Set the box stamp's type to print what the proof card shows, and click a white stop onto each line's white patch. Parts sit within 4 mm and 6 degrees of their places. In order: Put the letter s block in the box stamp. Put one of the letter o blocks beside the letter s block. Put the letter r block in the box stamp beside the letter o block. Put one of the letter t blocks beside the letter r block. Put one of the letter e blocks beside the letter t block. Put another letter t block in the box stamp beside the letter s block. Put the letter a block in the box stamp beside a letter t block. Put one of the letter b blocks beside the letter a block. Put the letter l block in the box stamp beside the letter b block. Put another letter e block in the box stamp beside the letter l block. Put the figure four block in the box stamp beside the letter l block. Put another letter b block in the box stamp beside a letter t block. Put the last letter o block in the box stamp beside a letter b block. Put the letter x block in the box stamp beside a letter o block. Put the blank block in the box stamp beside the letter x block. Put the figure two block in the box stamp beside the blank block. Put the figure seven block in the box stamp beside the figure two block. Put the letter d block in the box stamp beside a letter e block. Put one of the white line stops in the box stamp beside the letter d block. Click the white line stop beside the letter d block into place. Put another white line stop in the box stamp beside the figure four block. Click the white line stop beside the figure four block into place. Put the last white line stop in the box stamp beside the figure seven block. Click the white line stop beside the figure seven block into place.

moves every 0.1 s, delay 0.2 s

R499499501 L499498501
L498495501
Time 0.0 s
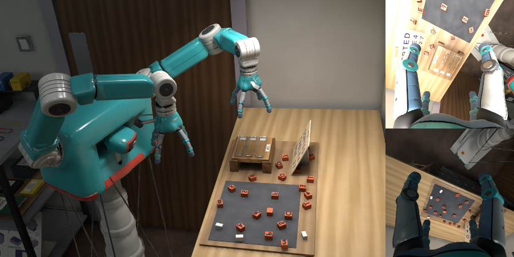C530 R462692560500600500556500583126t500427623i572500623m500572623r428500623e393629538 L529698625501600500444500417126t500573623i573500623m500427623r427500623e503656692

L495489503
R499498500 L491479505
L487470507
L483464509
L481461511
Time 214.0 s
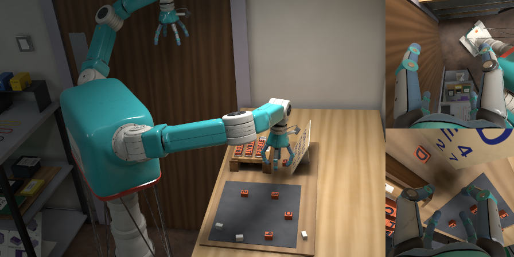C530 R550751614493599492476490403062t500458623i533500624m500534624r469500623e514681560 L458669742500600500544500410126t500573623i573500623m500427623r427500623e394644755

R503493508503486501500t500502500i495500499m500494499r506500499
R504495509503485501500t500504499i489500497m500489497r510500497
R505496510503484501500i498500499m500498499r502500499
R506497510503483500500t500506498i495500498m500496498r504500498
R507497510502482499500t500502500i505500501m500505501r495500501
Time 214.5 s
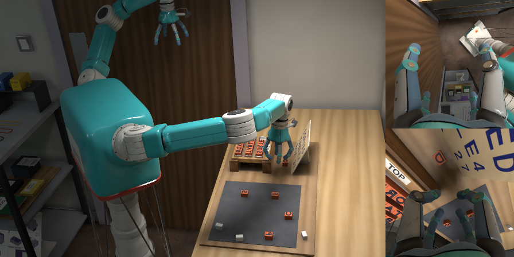C530 R552748618492600495501495400040t500470623i523500622m500523622r477500622e514682564 L458669742500600500544500410126t500573623i573500623m500427623r427500623e394644755

R506498510501483499500i500500501m500499500r500500501
R506500510501484499500t500503500i495500499m500495499r505500499
R507501510501485499500t500500501i503500501m500503501r497500501
R507502509500487498500r496500501
R505504508499489498500
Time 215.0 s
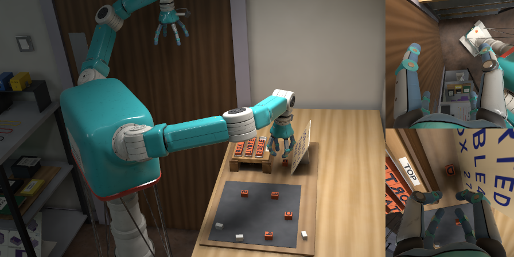C530 R556748624495600496532498405034t500474622i522500622m500521622r478500622e515684570 L458669742500600500544500410126t500573623i573500623m500427623r427500623e394644755

R504506508499490498500
R504508507499492499500i501500500
R503511506499494499500
R502513505499497499500
R501515503499499500500
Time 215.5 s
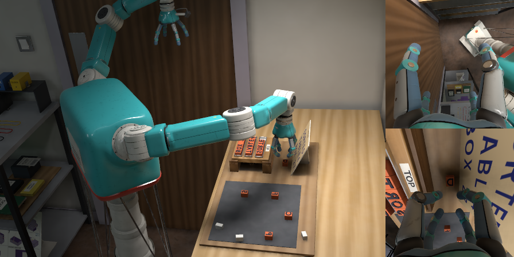C530 R559752628498600494549496413040t500473623i527500623m500527623r473500623e515686576 L458669742500600500544500410126t500573623i573500623m500427623r427500623e394644755

R499513502499499501500
hold
hold
R500498499
hold
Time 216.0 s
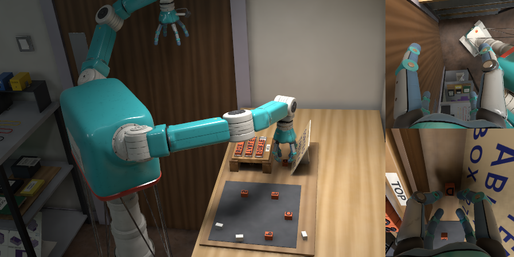C530 R560758630498600492552494415041t500473623i527500623m500527623r473500623e514691580 L459669742500600500544500410126t500573623i573500623m500427623r427500623e394644755

hold
hold
R498501499500501500500
R498503499500502500500
R499506498
R499507499499501499500
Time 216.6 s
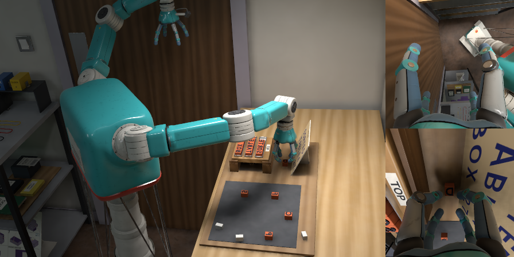C530 R560759630498600492552494414041t500473623i527500623m500527623r473500623e514691580 L459669742500600500544500410126t500573623i573500623m500427623r427500623e394644755

R499507499
R499506500
R499505500
R499504500t500505500i496500500m500496500r504500500
Ri495500500m500495500r505500500
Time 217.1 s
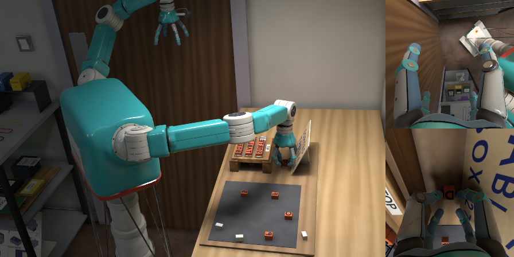C530 R560763629498600491550493414041t500473623i527500623m500527623r473500623e514693581 L459669742500600500544500410126t500573623i573500623m500427623r427500623e394644755

R499500499t500506500r505500500
Rt500505500i495500500m500495500r505500500
Rt500501500i499500500m500499500r501500500
Rt500504498i494500498m500495498r505500498
Rt500507496i489500495m500491495r509500495
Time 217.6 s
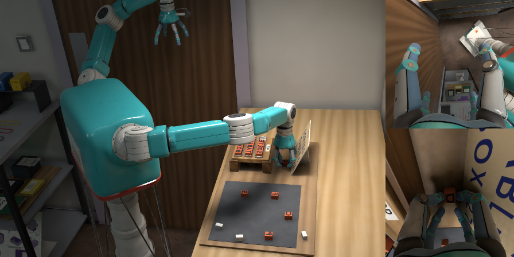C530 R560765629498600491550493414029t500479624i522500623m500521623r479500623e514694581 L458669742500600500544500410126t500573623i573500623m500427623r427500623e394644755

Rt500509496i486500494m500488495r512500495
Rm500491496r509500496
Rt500508497
hold
Rm500499500r501500500
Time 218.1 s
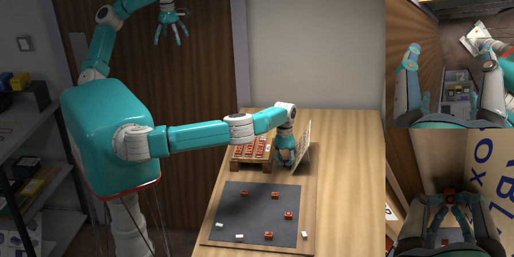C530 R560765629498600491550493414018t500480622i520500622m500511619r489500619e514694581 L459669742500600500544500410126t500573623i573500623m500427623r427500623e394644755

hold
hold
R500495500501500501500
R500492501
R500489500
R499485498500502499500
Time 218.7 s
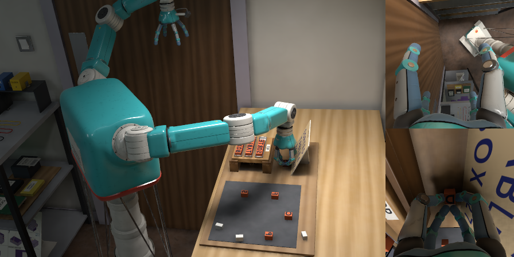C530 R560764629498600491550494414015t500480623i520500622m500509618r491500618e514694581 L459669742500600500544500410126t500573623i573500623m500427623r427500623e394644755

R494481490501510498500
R489480481501520498500
R487485473501528498500e501481464
R486492470501533499500e499484463
R487500471501534500500
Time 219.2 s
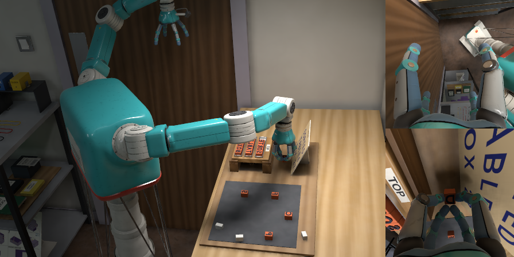C530 R557757626498600493536494407015t500480623i520500622m500509618r491500618e515688573 L459669742500600500544500410126t500573623i573500623m500427623r427500623e394644755

R488506474501532501500
R489509480500525502500
R491508488500516502500
R495504494499508501500
R498501498
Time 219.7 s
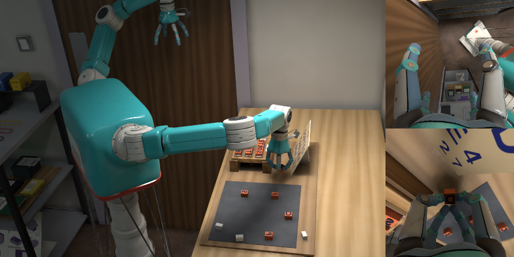C530 R550758612495600496480495402015t500480623i520500622m500509618r491500618e513684557 L459669741500600500544500410126t500573623i573500623m500427623r427500623e394644755

R499499500500500500500
hold
hold
R499502500
R499506499
R499509499501500499500
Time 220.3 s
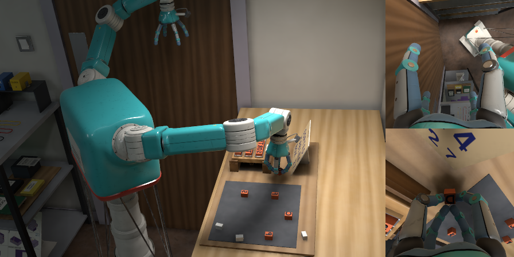C530 R549759611494600496473495404015t500480623i520500622m500509618r491500618e513684555 L459669742500600500544500410126t500573623i573500623m500427623r427500623e394644755

R498510499
R498509498
R499506499
R499502500
R499500500
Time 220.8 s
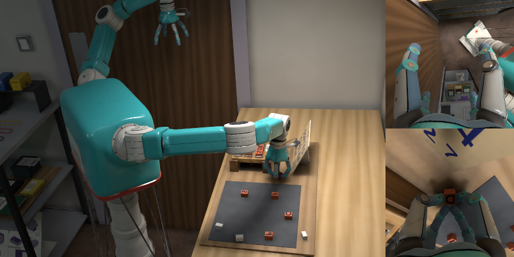C530 R549764610495600497473496404015t500480623i520500622m500509618r491500618e513687555 L458669742500600500544500410126t500573623i573500623m500427623r427500623e394644755

hold
hold
R498499499t500504498i494500498
Rt500499500i499500500
R498499499t500498500i501500500m500502500r498500500
R498498499t500497500i502500500m500503500r497500500
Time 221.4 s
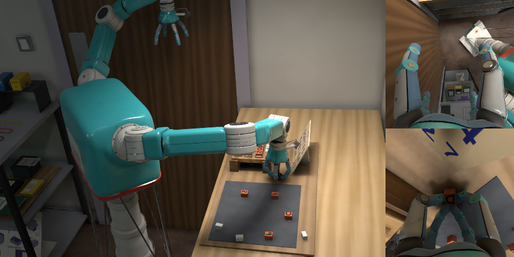C530 R549765610495600497473496404016t500480623i521500623m500509618r491500618e513687555 L459669742500600500544500410126t500573623i573500623m500427623r427500623e394644755

R499497499t500497500i503500500m500505501r495500501
R500494499
R500490500t500498500i502500500
R499486500501502500500t500497500i504500500m500508502r492500502
R500480498501515498500t500492500i507500500m500515503r485500503
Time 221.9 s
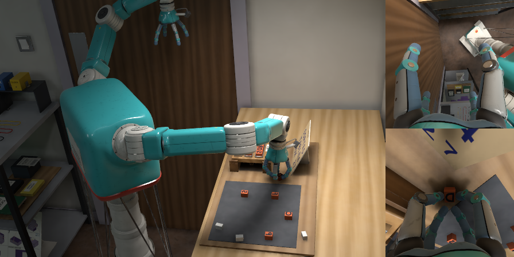C530 R548764610495600497473496404024t500476623i524500623m500513619r487500619e513687554 L459669742500600500544500410126t500573623i573500623m500427623r427500623e394644755

R501476496502530496500i507500500m500516503r484500503
R504477496503542497500m500512503r488500503
R507482497503550499500m500507502r493500502e497489494
R507489501503554501500m500504501r496500501e499491501
R505497505503554503500
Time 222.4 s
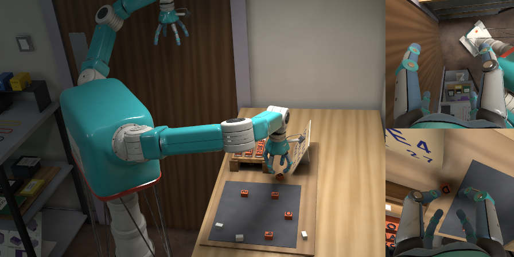C530 R550753609499600503423501436049t500468623i532500623m500530623r470500623e511680550 L458669741500600500544500410126t500573623i573500623m500427623r427500623e394644755

R501505509502551504500
R497511512501545504500
R494514512500532504500
R492514510499519504500
R495508505499509502500
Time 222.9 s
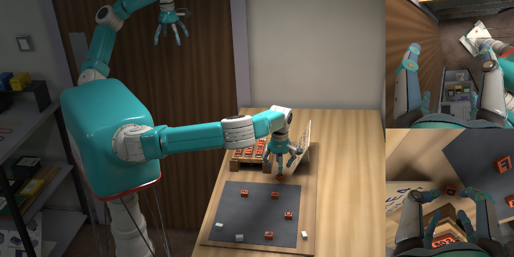C530 R551756614497600508401496516051t500468623i532500623m500532623r468500623e512681553 L459669742500600500544500410126t500573623i573500623m500427623r427500623e394644755

R498501502
hold
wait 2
R500502499501501500500
R500506499501502500500
R499509499500502500500
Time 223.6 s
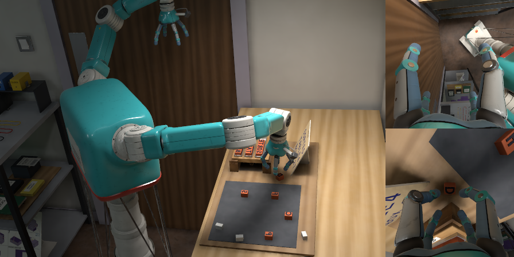C530 R550759616496600507403494524051t500468623i532500623m500532623r468500623e513682555 L459669742500600500544500410126t500573623i573500623m500427623r427500623e394644755

R499509500
R499507500
R499505500t500504500i496500500m500496500r504500500
R499503500t500511500i489500500m500489500r511500500
Rt500503499i495500499m500495499r505500499
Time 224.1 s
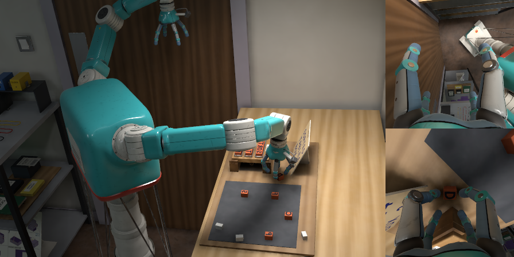C530 R550764616496600508404494527051t500468623i532500623m500532623r468500623e513684556 L459669742500600500544500410126t500573623i573500623m500427623r427500623e394644755

Rt500501500i498500500m500498500r502500500
R499499499t500501500i499500500m500499500r501500500
Rt500505499i494500498m500494498r506500498
Rt500509497i488500496m500488496r512500496
Rt500499500i501500500m500499500r501500500
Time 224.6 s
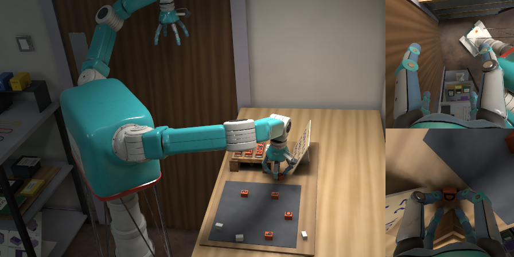C530 R550765616496600508404494526038t500474623i526500623m500526623r474500623e513685556 L459669742500600500544500410126t500573623i573500623m500427623r427500623e394644755

R499496500500501500500t500502500i497500500m500499500r501500500
R500492500t500505499i492500498m500497499r503500499
R500488500t500509497i487500496m500491497r509500497
R500485499m500492497r508500497
R502477496500501500500t500509497i488500496m500493498r507500498
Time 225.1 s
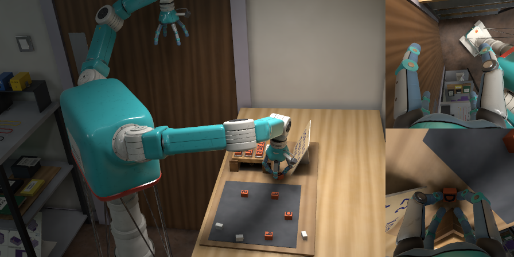C530 R550764616496600508404494527031t500476623i524500623m500520621r480500621e513684556 L459669742500600500544500410126t500573623i573500623m500427623r427500623e394644755

R504470494500503501500
R502467502501506501500m500498499r502500499
R499468514501509500500i488500495
R496471527500513500500
R493476539499516500500e500486530
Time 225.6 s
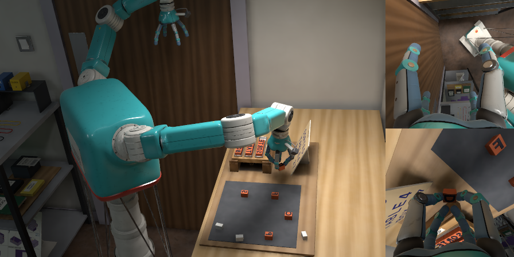C530 R551751615495599509405493532020t500477623i523500623m500511618r489500618e512679554 L458669741500600500544500410126t500573623i573500623m500427623r427500623e394644755

R491481547500519500500
R489485551500520499500
R488490552500520500500
R488494551501520500500
R488500545501518499500
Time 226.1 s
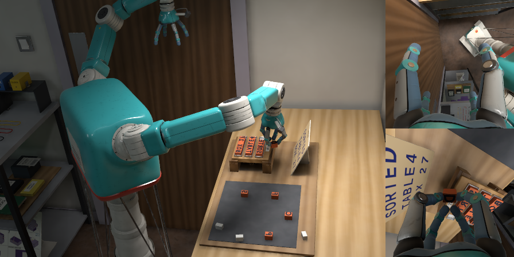C530 R548739637498600510420493559020t500477623i522500623m500510618r490500618e513673570 L459669742500600500544500410126t500573623i573500623m500427623r427500623e394644755

R488505536501515499500
R491509523500511500500
R493510512500508500500
R496507504
hold
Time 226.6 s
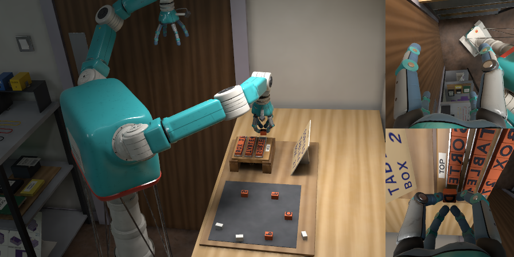C530 R543741659502599510442493581020t500477623i522500623m500510618r490500618e511674590 L458669742500600500544500410126t500573623i573500623m500427623r427500623e394644755

R499499499
hold
hold
R499502498499500499500
R499506498498501499500
R499509498
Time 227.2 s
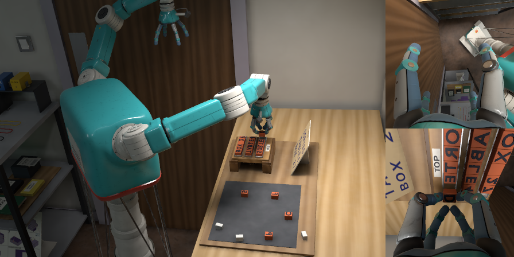C530 R543743660502599510444493583020t500477623i522500623m500510618r490500618e511675591 L459669742500600500544500410126t500573623i573500623m500427623r427500623e394644755

R499510499
R499508498
R499506498
R499504498
R499502498i488499495
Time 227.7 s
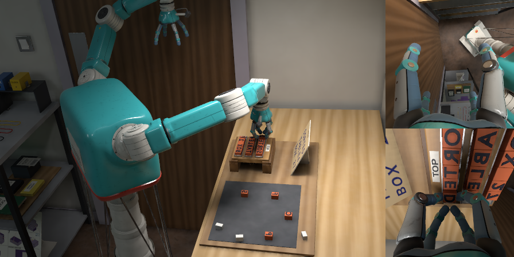C530 R542748659503600508445495583020t500477623i522500623m500510618r490500618e511677591 L459669742500600500544500410126t500573623i573500623m500427623r427500623e394644755

R499500498i488499495
Ri488499495
R499499499i488499495
Ri489499495
Ri489498495
Ri489498495
Rt500504498i494499498
R499498500t500499500i500500501
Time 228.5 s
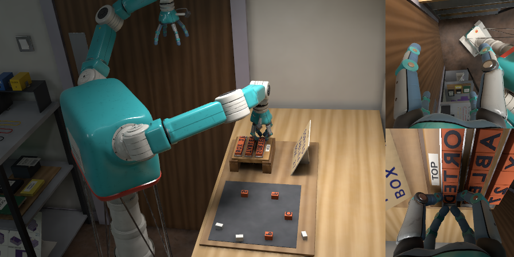C530 R542750659503600508445495583020t500477623i522500622m500510618r490500618e511678591 L459669742500600500544500410126t500573623i573500623m500427623r427500623e394644755

Rt500498500i501500500m500502500r498500500
Rt500498500i502500500m500503500r497500500
R499498500t500497500i504500500m500505501r495500501
R499496500t500497500i504500500
R499492500t500497500i504500500
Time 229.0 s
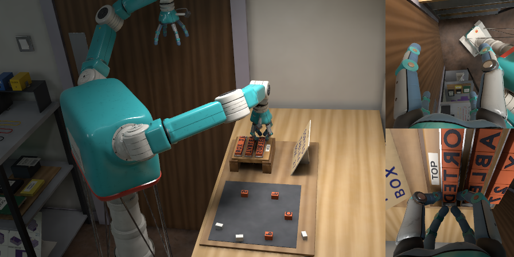C530 R542750659503600508445495583026t500474623i525500623m500513618r487500618e511678591 L459669742500600500544500410126t500573623i573500623m500427623r427500623e394644755

R499487499t500499500
R499483494499501500500t500496500i505500500m500511503r489500503
R497478485499501501500m500514503r486500503
R493478472499501502500m500514503r486500503
R490483458m500509502r491500502
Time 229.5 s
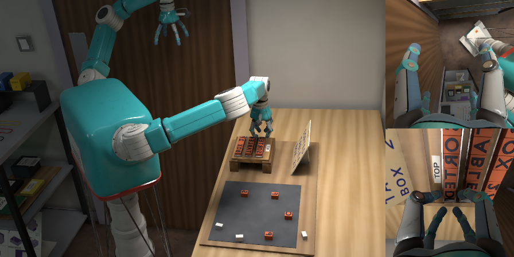C530 R542744657503600507446495584036t500470623i530500623m500519620r481500620e511675590 L459669742500600500544500410126t500573623i573500623m500427623r427500623e394644755

R487490446500500501500m500506502r494500502
R484496437500499501500
R482500432499498501500
R481503431499498501500e487492436
R481506432500497501500e482495438
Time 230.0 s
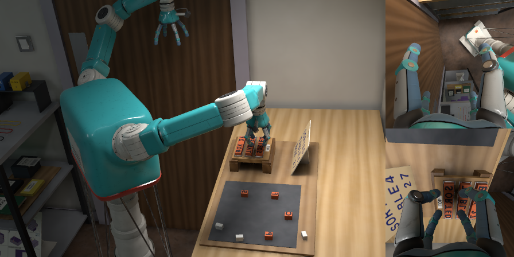C530 R534739626501600507445495584051t500468623i532500623m500532623r468500623e509666557 L459669742500600500544500410126t500573623i573500623m500427623r427500623e394644755

R481509432500497501500
R481511432500497501500
R482513433500496500500
R482514433500496500500
R482515433500497500500
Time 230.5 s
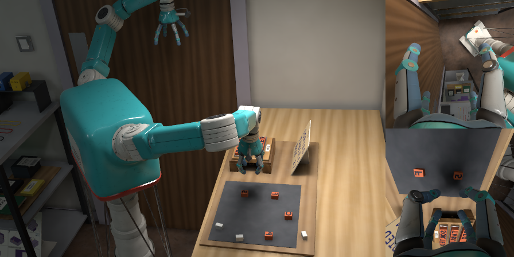C530 R523745590500600507440494580051t500468623i532500623m500532623r468500623e494667524 L459669741500600500544500410126t500573623i573500623m500427623r427500623e394644755

R483515434500497500500
R483516434500497500500
R484516438500497499500
R486514445500498499500
R490512457500498499500e465506484
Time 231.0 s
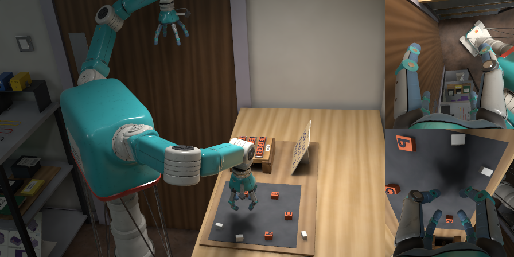C530 R513753557500600508436494577051t500468623i532500623m500532623r468500623e472671504 L458669741500600500544500410126t500573623i573500623m500427623r427500623e394644755

R493509470
R496505483500499500500
R498502492
hold
hold
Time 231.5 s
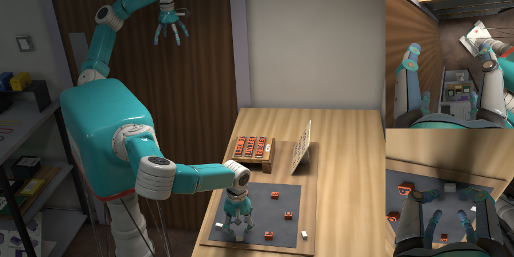C530 R508759539501600508434494575051t500468623i532500623m500532623r468500623e455674496 L458669741500600500544500410126t500573623i573500623m500427623r427500623e394644755

hold
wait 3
R500499501
hold
hold
hold
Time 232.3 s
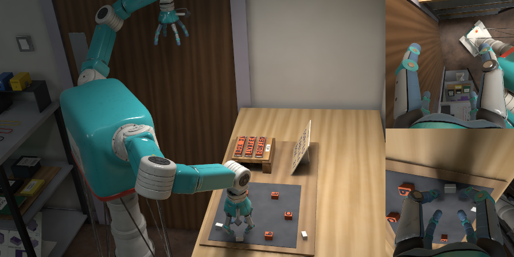C530 R508759540501600508434494575051t500468623i532500623m500532623r468500623e455674496 L458669742500600500544500410126t500573623i573500623m500427623r427500623e394644755

R499503500
R499507500501500500500
R499509499
R499509499
R499508500
R500505500t500504500i496500500m500496500r505500500
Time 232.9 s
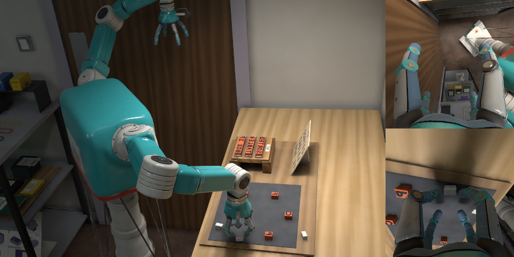C530 R508762539500600509434494575051t500468623i532500623m500532623r468500623e457674497 L458669742500600500544500410126t500573623i573500623m500427623r427500623e394644755

R499502500t500511500i489500500m500489500r511500500
R499501500t500503499i495500499m500494498r506500498
Rt500502500i498500500m500497500r503500500
Rt500501500i499500500m500499500r501500500
Rt500506499i494500499m500494499r506500499
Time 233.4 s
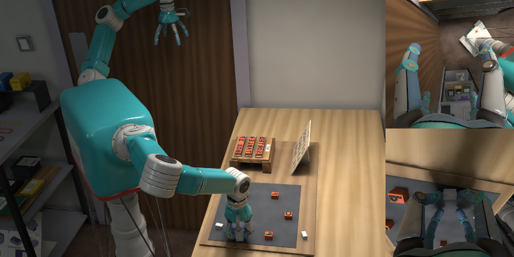C530 R508765540501600509434494575037t500475623i526500623m500525623r475500623e459673497 L458669742500600500544500410126t500573623i573500623m500427623r427500623e394644755

Rt500509497i489500496m500489496r512500496
Rt500509497i487500495m500487495r513500495
hold
Rt500508497i488500496
hold
